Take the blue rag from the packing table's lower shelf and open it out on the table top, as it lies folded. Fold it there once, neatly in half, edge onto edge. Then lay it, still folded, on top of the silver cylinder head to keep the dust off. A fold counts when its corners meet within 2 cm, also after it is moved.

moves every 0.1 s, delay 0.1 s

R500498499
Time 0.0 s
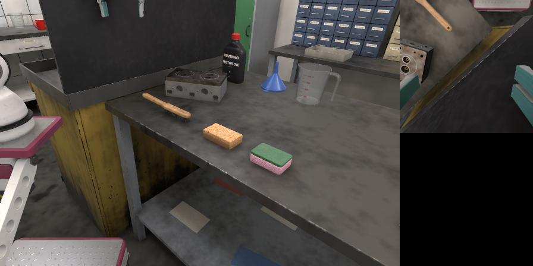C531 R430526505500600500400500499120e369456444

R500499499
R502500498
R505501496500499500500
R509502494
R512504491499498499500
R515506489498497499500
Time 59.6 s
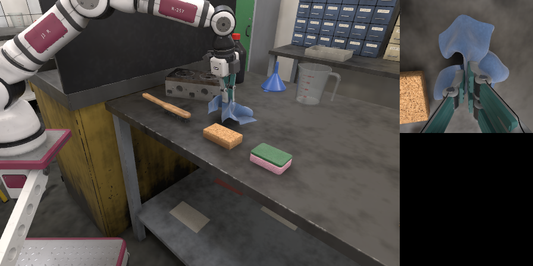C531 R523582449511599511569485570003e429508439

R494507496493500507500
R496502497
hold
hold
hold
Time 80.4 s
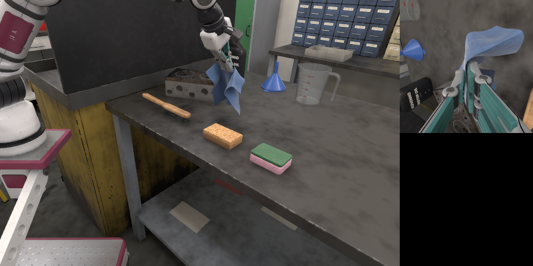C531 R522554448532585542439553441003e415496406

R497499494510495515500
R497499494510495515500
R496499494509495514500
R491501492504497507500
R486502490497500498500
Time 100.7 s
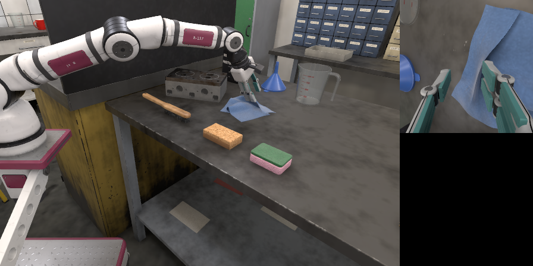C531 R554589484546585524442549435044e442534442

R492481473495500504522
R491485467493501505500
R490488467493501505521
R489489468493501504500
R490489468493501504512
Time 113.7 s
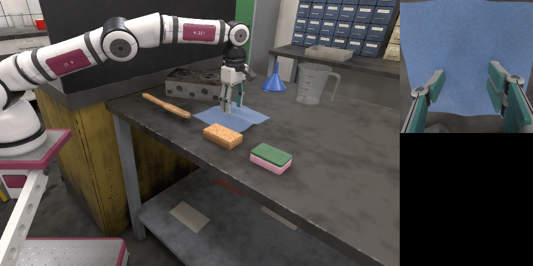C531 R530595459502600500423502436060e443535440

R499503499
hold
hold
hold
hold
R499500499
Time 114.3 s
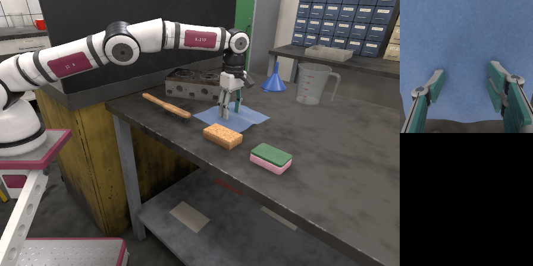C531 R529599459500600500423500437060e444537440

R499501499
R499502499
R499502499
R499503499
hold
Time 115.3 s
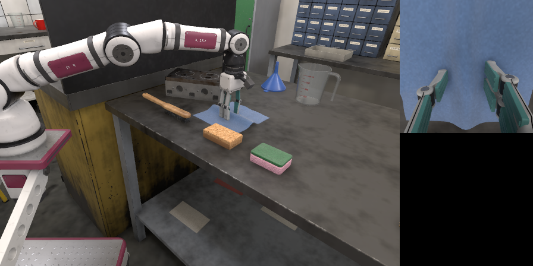C531 R529600459500600500423499436048e444538440

R498503499500500500490
R498502498500500500490
R498502499500500501490
R498502499500500501490
R497502499
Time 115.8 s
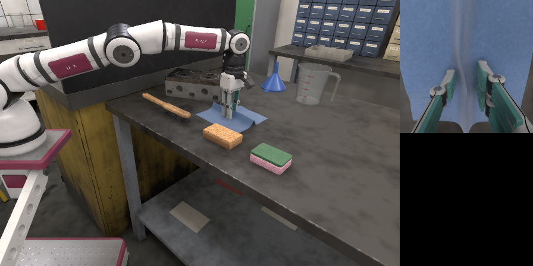C531 R529600459499600500423499437025e444539441

hold
hold
hold
R499497500500500500510
R500494501500500500539
R500494501
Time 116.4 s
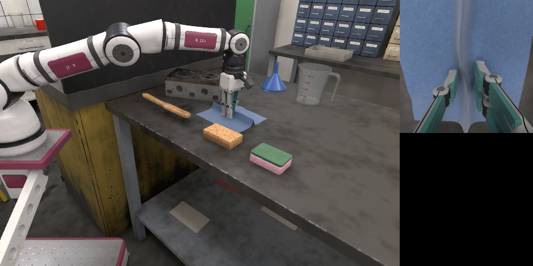C531 R529600459499600499423499437022e444538440

R500496501500500500540
R501498501500500500518
R501500501
R501503500
R501504500
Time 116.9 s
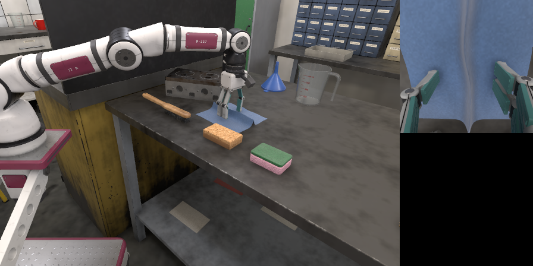C531 R530599460499600499423499436076e445542442

R500503500
hold
hold
hold
R499501499
R498501499500500500492
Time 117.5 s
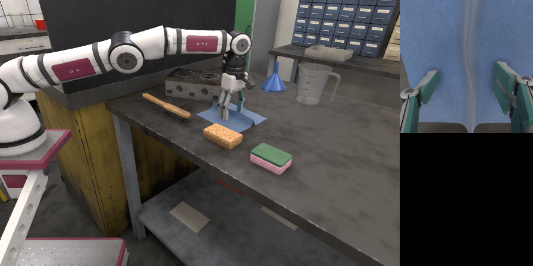C531 R530601460499600500423499436076e445544443

hold
R497502498500500501490
R497503498500500501490
R497503498499500501490
R497504498499500501490
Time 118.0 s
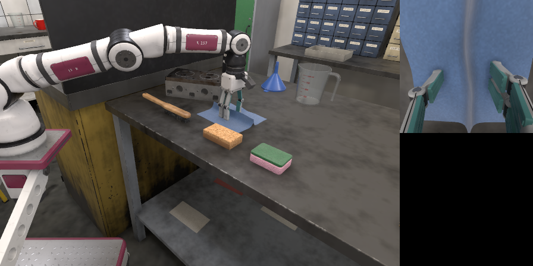C531 R530600460500600500423500436060e445542442

R497504498500500501490
R497504498500500501490
R497503498499500501490
R497504498499500501492
R497503498500500501490
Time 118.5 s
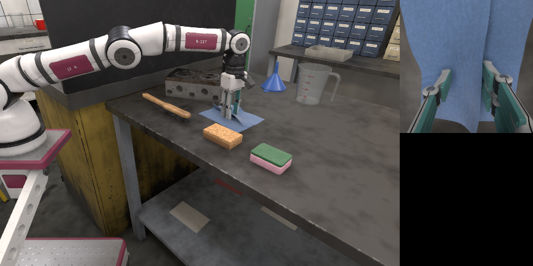C531 R530600460500600500423499436040e444540441

hold
R497503499499500500490
R496503498499500500490
R496503498500500501490
R497502498500500501490
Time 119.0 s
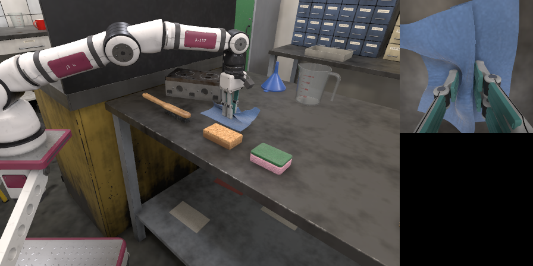C531 R529600459500600499423500437020e444537440

R497502498500500501493
R497503498500500501493
R497502498500500500494
R497502498499500500494
R497503498499500501494
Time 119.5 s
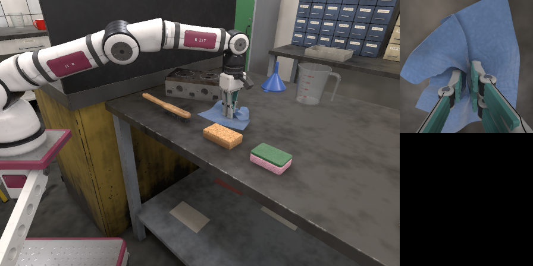C531 R529600459500600500423500437012e443536440

hold
hold
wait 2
R498502498500500501510
R498502499500500501508
R499502500500500500513
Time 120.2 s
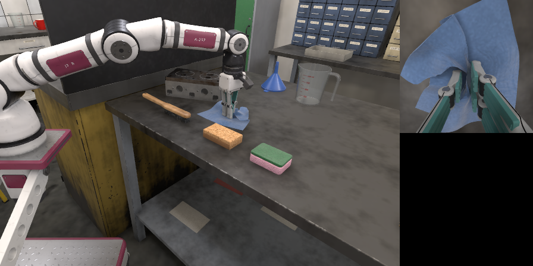C531 R528600459499600499423499437016e443536440

hold
R499502500500500501518
R500502500
R500502500500500500509
R500502500
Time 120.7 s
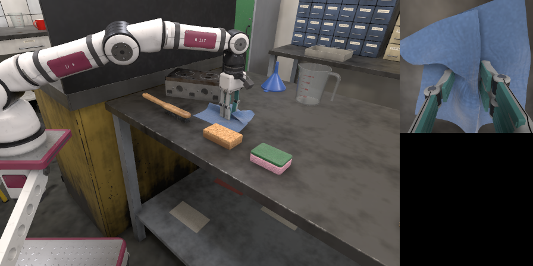C531 R529600459499600499423499437037e444537440

R500502500500500500510
R500503501
R500502501500499501509
hold
R499502500500500500509
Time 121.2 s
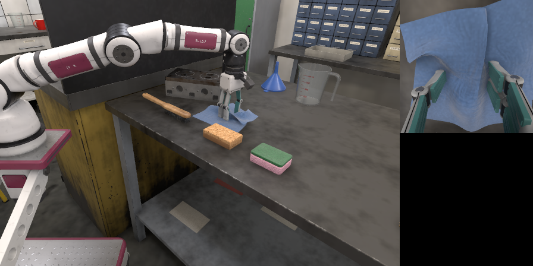C531 R529600459499600499423499436064e444539441

R499502500
R500502500500500500509
R500503501
R500502501500500500509
R500503501
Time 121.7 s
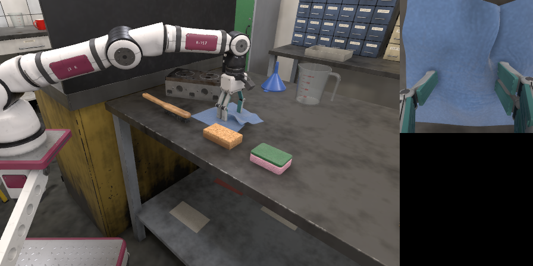C531 R530601460500600499423499436082e444540441

R500502500500500501510
R500503500
R499502500500500500500
R498501499500500500497
hold
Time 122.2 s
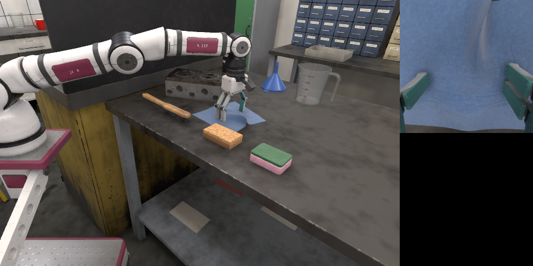C531 R531602460499600500423499436101e445544443

hold
hold
hold
hold
R498497499500500500492
R498493498500500500490
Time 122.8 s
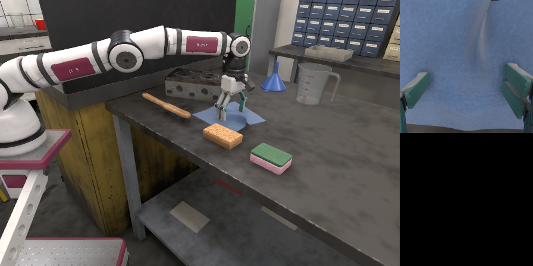C531 R531602460500600500423499436099e445543442

R498492495500503500490
R497493493500505500487
R496495493
R497498496500501500500
hold
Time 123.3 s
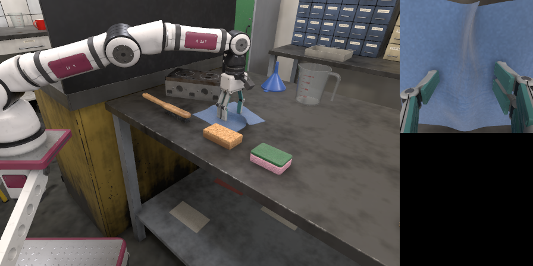C531 R529600458499600499420499440076e444538440

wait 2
R499500499
R499502499
R499502499
R499503499
hold
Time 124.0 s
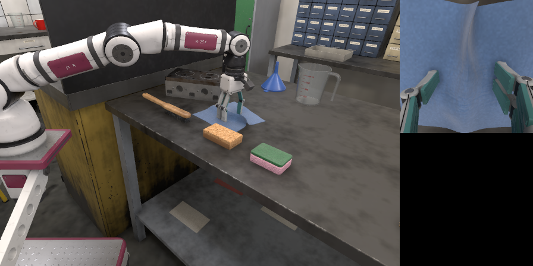C531 R530601458500600500420500440076e444538440

hold
hold
R499502499500500500490
R499502499500500500490
R499503499500500500490
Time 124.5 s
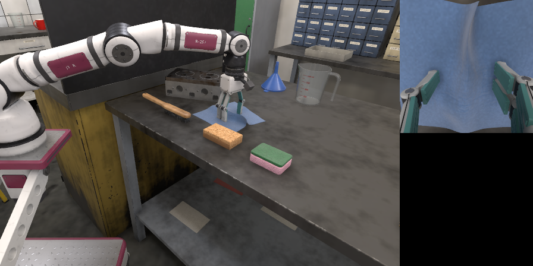C531 R530601458500600499420500440071e444538440

R498504500
R498503500500500500492
hold
hold
R499503499
R499503499500500501492
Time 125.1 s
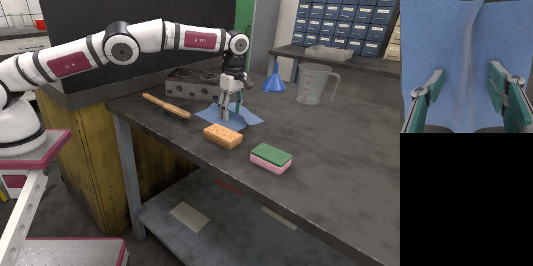C531 R529600458500600499420500440060e444537440

R499502500
R499503500
hold
R498503500500500500494
hold
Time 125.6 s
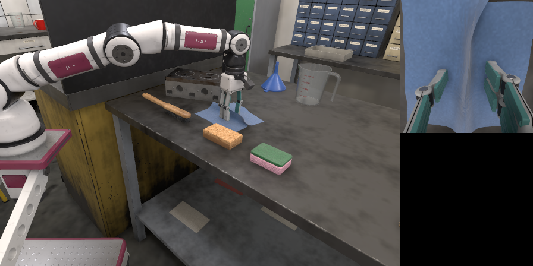C531 R530600458500600499420499440053e444538440

R499503499
R499502499
R499502499500500501491
hold
R498503500
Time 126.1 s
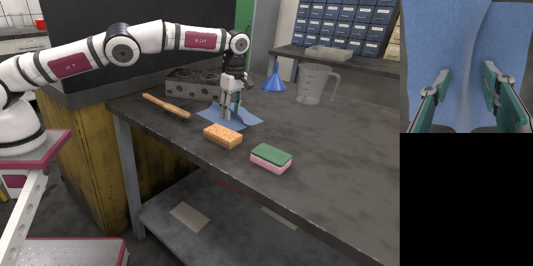C531 R530600458500600499420499440039e444538440

hold
hold
hold
R498502499500500500496
R498501499500500500490
R499500500
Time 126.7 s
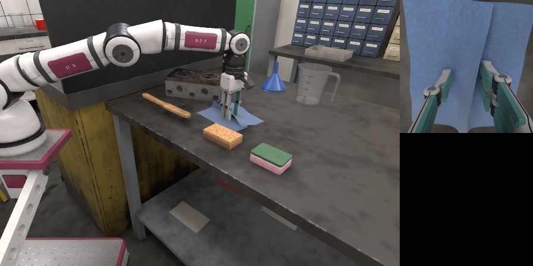C531 R530600458500600499420500440039e444538440

R499499500500500501490
R499498500
R499498500
R499499500500500500490
R499499500500500500490
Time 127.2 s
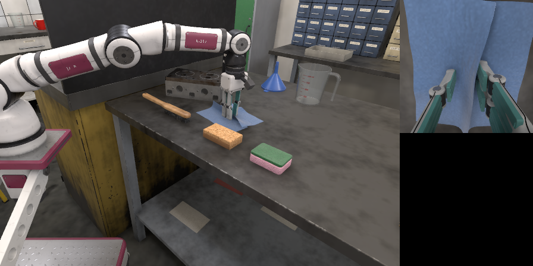C531 R530600458499600499420499441028e444539440

hold
R499498499500499500492
hold
hold
R499498500500500500495
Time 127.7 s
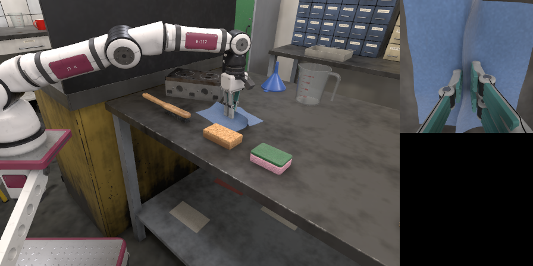C531 R530600458499600499420499440011e444540441

R499499500500500500489
hold
hold
hold
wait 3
R500492499502500497500
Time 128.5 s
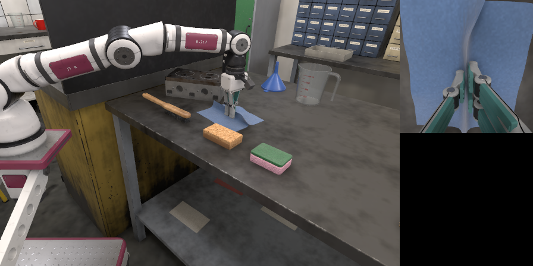C531 R530600458499600499420499440002e444540441

R500486500504500495500
R500479500505501493500
R501476501506500492500
R503473502506500491500
R505475503507500491500
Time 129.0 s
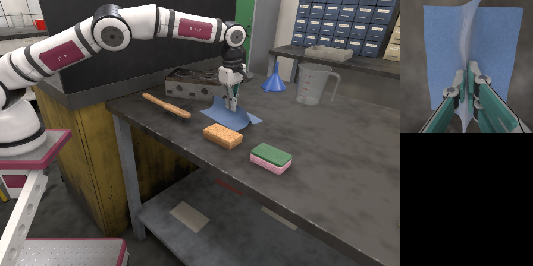C531 R531592459510599507421512440002e440526435

R506477505507500491500
R507478505507500490500
R509480507508500490500
R511483507508500490500
R512487508507500491500
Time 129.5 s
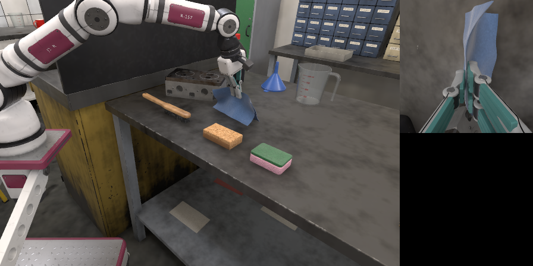C531 R535581462527594520425534444002e434515429

R510490508506500492500
R508492506505500493500
R506493503504500494500
hold
R500498500
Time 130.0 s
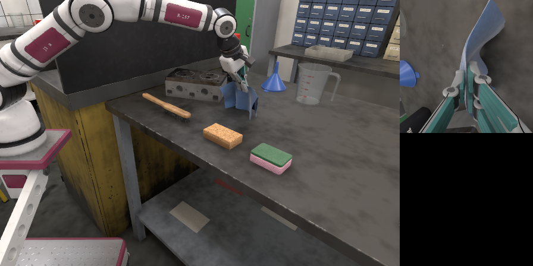C531 R540577466539588529430548447002e432512426

hold
hold
hold
hold
hold
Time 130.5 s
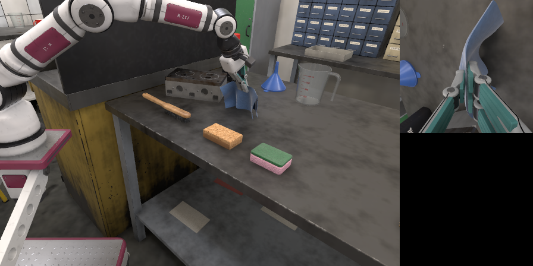C531 R540578466539588529430548447002e433512426

hold
hold
hold
hold
hold
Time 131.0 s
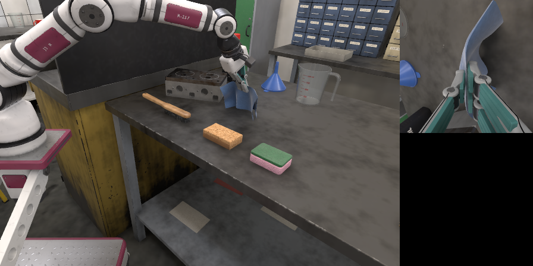C531 R540578466539588529430548447002e433512426

hold
hold
hold
hold
hold
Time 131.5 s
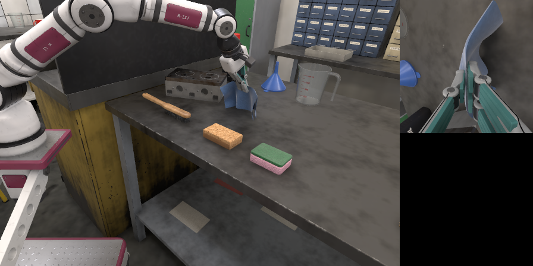C531 R540578466539588529430548447002e433512426

hold
hold
hold
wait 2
R494499496
R490500493
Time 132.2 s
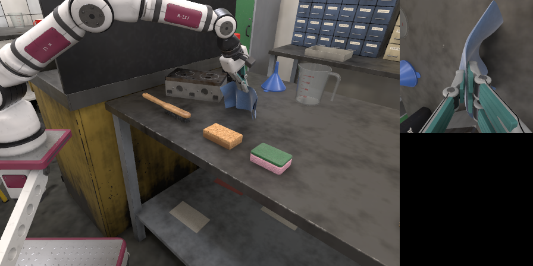C531 R540578466539588529430548447002e433512426

R486501490500500501500
R484503488
R484505487
R484507488
R484509489
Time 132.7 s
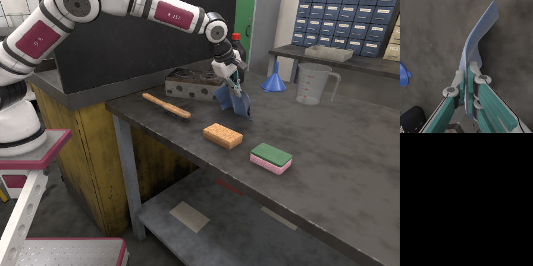C531 R533581460538588528429547447002e428506421

R485510489
R486511490
R486511490
R486511490501500499500
R486512489502500498500
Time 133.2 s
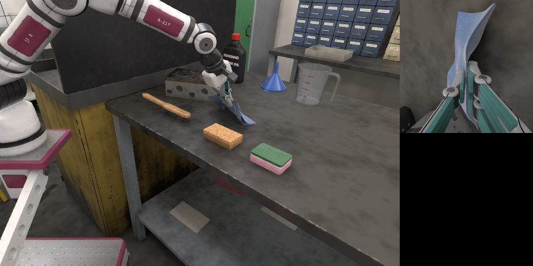C531 R525588455538588529429548447002e424502416

R487511490502499497500
R487511490502500497500
R487511490503500497500
R488510492503500496500
R490508493502500497500
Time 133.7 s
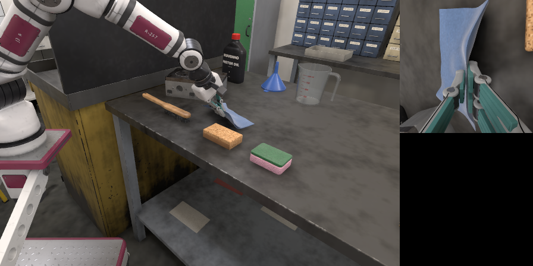C531 R518595449543584532432554450002e420500408

R492506495502500498500
hold
R498499498
hold
hold
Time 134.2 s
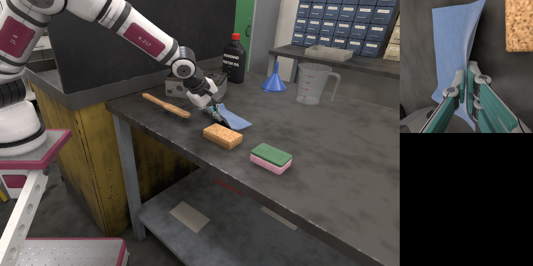C531 R516598448545582534434557451002e418500403

hold
R502498497
R505498494
R508499492
R509498491
R510498490500500499500
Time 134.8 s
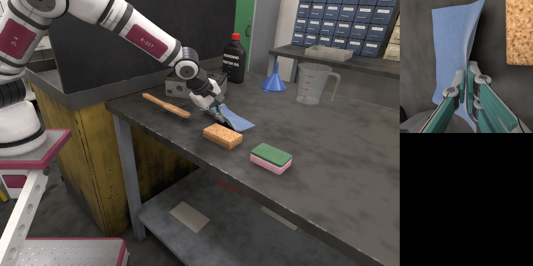C531 R519598445545583534434556451002e419501402

R510498490
R508498491
R505498493
R503498496
hold
